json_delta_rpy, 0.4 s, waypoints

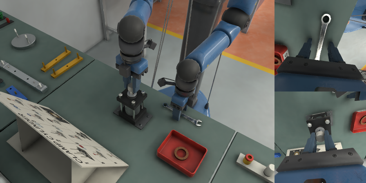R 545 39 1016, 3 0 -100, 0 100 0, 27. L 432 188 862, 0 1 -100, -100 1 0, 50. Base. Camera 977 389 1599, -54 -41 -74, -59 80 -1

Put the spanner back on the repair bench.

{"right": {"position": {"x": -0.2, "y": -0.2, "z": -1.7}, "grip": 0.00}, "left": {"position": {"x": -0.2, "y": 12.9, "z": 41.4}}, "base": {"forward": 0.1, "left": 0.1, "turn_left": 0.0}}
